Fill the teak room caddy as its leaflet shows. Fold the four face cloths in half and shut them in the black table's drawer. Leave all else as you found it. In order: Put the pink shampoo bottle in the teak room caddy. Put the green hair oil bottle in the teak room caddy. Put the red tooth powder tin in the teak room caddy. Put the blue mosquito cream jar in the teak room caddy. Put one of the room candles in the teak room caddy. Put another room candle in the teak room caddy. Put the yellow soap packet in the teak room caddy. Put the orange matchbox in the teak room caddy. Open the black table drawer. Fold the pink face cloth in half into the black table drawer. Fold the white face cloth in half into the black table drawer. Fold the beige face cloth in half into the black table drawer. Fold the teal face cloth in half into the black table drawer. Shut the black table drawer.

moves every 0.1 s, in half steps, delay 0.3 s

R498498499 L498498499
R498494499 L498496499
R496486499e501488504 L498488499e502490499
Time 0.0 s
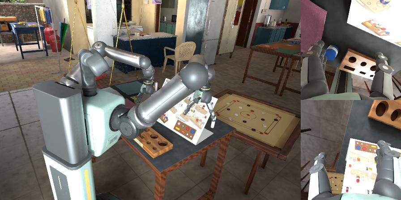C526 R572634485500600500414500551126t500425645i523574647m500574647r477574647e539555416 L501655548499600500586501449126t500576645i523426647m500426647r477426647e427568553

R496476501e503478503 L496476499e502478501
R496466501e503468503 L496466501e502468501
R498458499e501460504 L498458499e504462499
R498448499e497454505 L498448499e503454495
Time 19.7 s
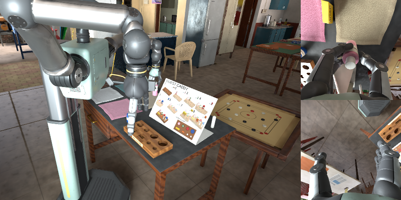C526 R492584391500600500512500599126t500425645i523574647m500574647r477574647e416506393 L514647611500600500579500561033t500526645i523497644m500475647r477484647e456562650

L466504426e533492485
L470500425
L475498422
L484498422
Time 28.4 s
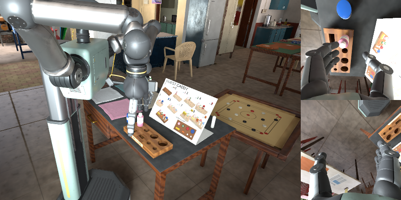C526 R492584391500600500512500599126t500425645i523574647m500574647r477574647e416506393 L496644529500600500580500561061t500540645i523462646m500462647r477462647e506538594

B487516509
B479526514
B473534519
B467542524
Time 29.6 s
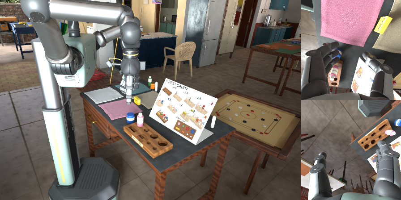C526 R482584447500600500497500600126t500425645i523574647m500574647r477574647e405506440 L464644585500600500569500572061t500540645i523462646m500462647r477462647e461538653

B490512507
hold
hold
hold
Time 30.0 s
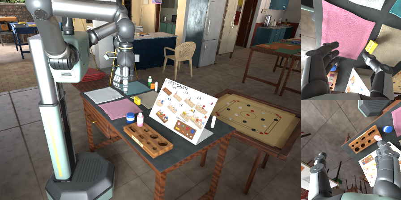C526 R477584465500600500492500600126t500425645i523574647m500574647r477574647e402506451 L452644601500600500566500575061t500540645i523462646m500462647r477462647e450538665

hold
hold
hold
hold
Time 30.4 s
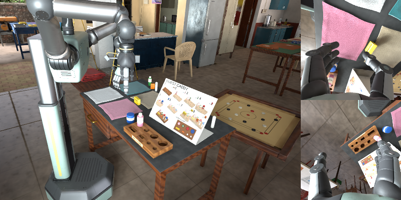C526 R477585464500600501492499600126t500425645i523574647m500574647r477574647e401506451 L452644600500600500565500576061t500540645i523462646m500462647r477462647e449538666

hold
hold
hold
L507494521500492500500i500499500m500499500r500499500
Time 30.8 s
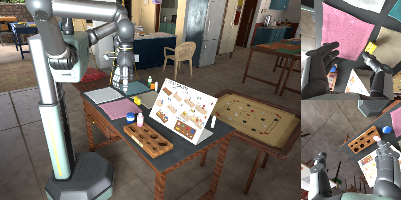C526 R476584465500600500492500600126t500425645i523574647m500574647r477574647e401506451 L451644601500600500565500576061t500540645i523462646m500462647r477462647e448538666

L519490541500484500500
L530486560500476500500
L535484571500472500500
L536484575499470498500
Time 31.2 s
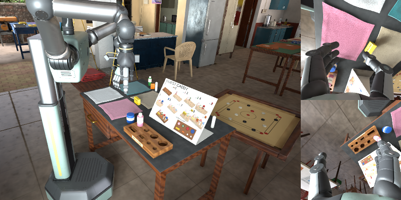C526 R477585464500600500492500600126t500425645i523574647m500574647r477574647e401506451 L453643604500600501562500578061t500540645i523462646m500461647r477462647e446538671

L536486575499470498500e453504551
L534486574500470500500e456504545
L534488576500470500500e460508537
L534490576500472500500
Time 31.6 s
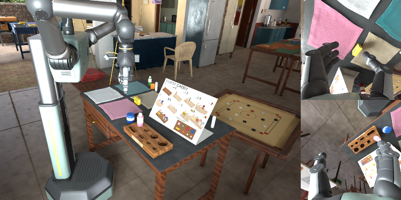C526 R477584465500600500492500600126t500425645i523574647m500574647r477574647e401506451 L460641617500600500547500588061t500540645i523462646m500461647r477461647e438539681

L532492576500470500500
L530496577502470499500
L532496574502470499500
L532498574502470499500
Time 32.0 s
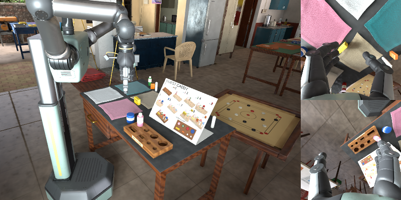C526 R477584465500600500492500600126t500425645i523574647m500574647r477574647e401506451 L468638633500600499527501596062t500540645i523462646m500461647r477461647e429541690

L528500577500470500500e479508516
L526498578499472498500
L525498578501472498500
L523500579502470499500
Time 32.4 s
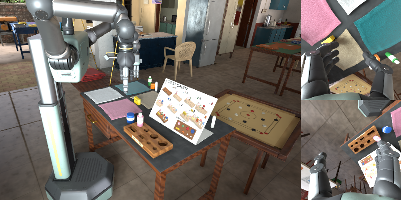C526 R477584465500600500492500600126t500425645i523574647m500574647r477574647e401506451 L476638652499600500501500600062t500540645i523462646m500461647r477461647e421545697

L521500579502470499500
L519498580500470500500
L518498578500472500500e497502503
L517498574502474499500e500500500
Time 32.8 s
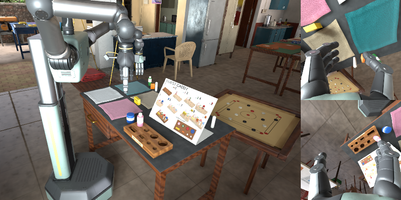C526 R477584465500600500492500600126t500425645i523574647m500574647r477574647e401506451 L482638667500600500481500598062t500540645i523462646m500461647r477461647e418547699

L515496566502476499500e502502499
L509498549500480500500e504504499
L505498536502486499500e505498497
L501498518
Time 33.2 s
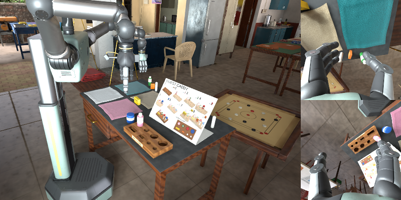C526 R477584465500600500492500600126t500425645i523574647m500574647r477574647e401506451 L486638684500600500461500592062t500540645i523462646m500461647r477461647e416548700

L499498504
L498498499500500500500
hold
L501498502500498500500t500498500i500502500m500502500r500502500
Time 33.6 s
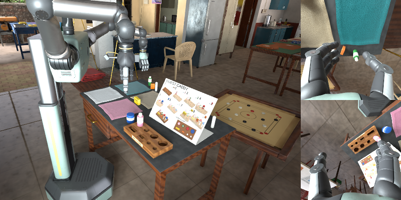C526 R477584465500600500492500600126t500425645i523574647m500574647r477574647e401506451 L488638692500600500451500587062t500540645i523462646m500461647r477461647e417548700

L513502517500492500500i500501500m500501500r500501500
L528504534500484500500t500494500i500503500m500503500r500503500
L539512548499478498500t500498500i500502500
L546520556499472498500t500496500i500502500m500503500r500503500
L543528555500470500500t500501500m500501500r500501500
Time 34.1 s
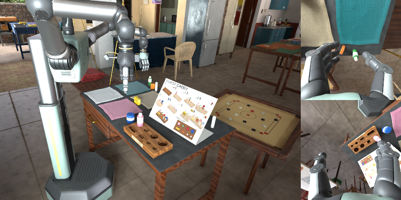C526 R477584465500600500492500600126t500425645i523574647m500574647r477574647e401506451 L489638694500600500449500586060t500539645i523463646m500462647r477462647e418549700

L537532546500470500500t500501500
L528536536502470499500t500501500
L522538529501470498500
L516544521501476498500
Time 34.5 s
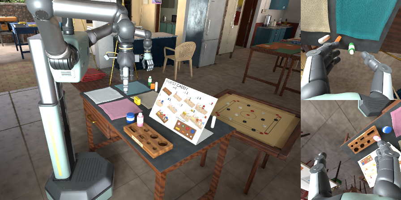C526 R477584465500600500492500600126t500425645i523574647m500574647r477574647e401506451 L500644707500600499431500572054t500537645i523464646m500464647r477465647e430553693

L510552514500482500500
L506560509500490500500
L501564504502494499500
L498560501
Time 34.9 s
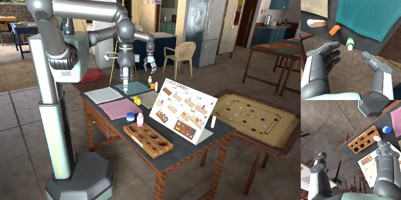C526 R477584465500600500492500600126t500425645i523574647m500574647r477574647e401506451 L505653712500600500418500557055t500537645i523465646m500464647r477465647e437561689

L498554501e512544491
L498540501499500498500e511540493
L498528499e506530492
L498512499
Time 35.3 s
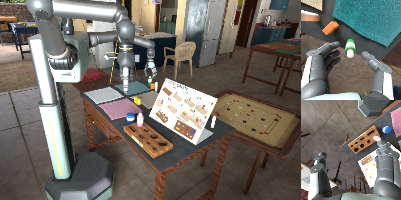C526 R477584465500600500492500600126t500425645i523574647m500574647r477574647e401506451 L506666713500600500415500553055t500537645i523465646m500464647r477465647e440567688

hold
L498498499
hold
Lt500498500i500502500m500502500r500502500
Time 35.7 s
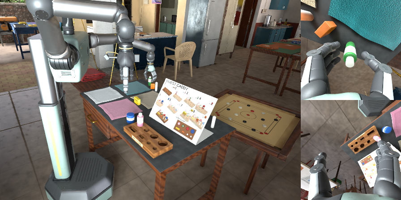C526 R477584465500600500492500600126t500425645i523574647m500574647r477574647e401506451 L506673713500600500415500553055t500537645i523465646m500464647r477465647e440573687

Lt500495500i500505500m500505500r500505500
Lr500505500
Lt500495500i500505500m500505500r500505500
Lt500495500i500505500m500505500r500505500
Lt500495500i500505500m500505500r500505500
Lt500495500i500505500m500505500r500505500
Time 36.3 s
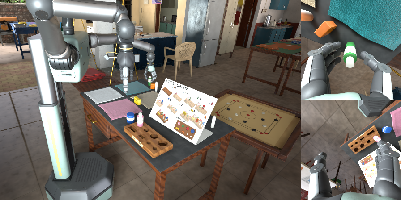C526 R477584465500600500492500600126t500425645i523574647m500574647r477574647e401506451 L506673713500600500415500553047t500533645i523469646m500468647r477469647e440573687

Lt500495500i500505500m500505500r500505500
Lt500495500i500505500m500505500r500505500
Lt500495500i500505500m500505500r500505500
Lt500495500i500505500m500505500r500505500
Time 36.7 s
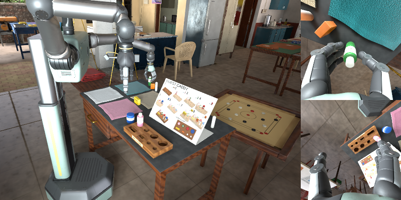C526 R477584465500600500492500600126t500425645i523574647m500574647r477574647e401506451 L506673713500600500415500553036t500528645i523474646m500474647r477475647e440573687

Lt500499500i500505500m500501500r500505500
Lt500501500i500505500r500505500
Li500505500r500505500
Li500505500r500505500
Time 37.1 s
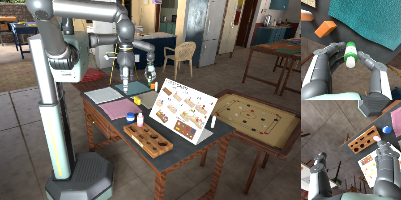C526 R477584465500600500492500600126t500425645i523574647m500574647r477574647e401506451 L506673713500600500415500553029t500524645i523480646m500478647r477480647e440573687

Li500505500r500505500
Li500505500r500505500
Li500505500r500505500
Li500505500r500506500
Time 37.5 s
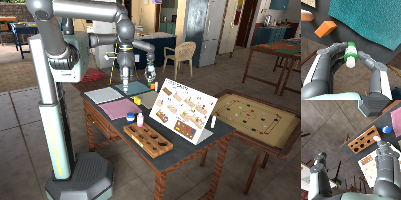C526 R477584465500600500492500600126t500425645i523574647m500574647r477574647e401506451 L506673713500600500415500553030t500525645i523485647m500477647r477485647e440573687

Li500505500r500506500
Lt500499500i500502500r500502500
Lt500495499i500501499m500503499r500502499
Lt500493498i500501499m500504499r500502498
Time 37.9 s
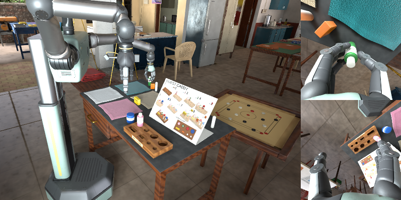C526 R477584465500600500492500600126t500425645i523574647m500574647r477574647e401506451 L506673713500600500415500553030t500525645i523492647m500477647r477492647e440573687

Lt500493498
Lt500493498i500501499m500505499r500503498
Lt500492497i500502499m500506498r500504498
hold
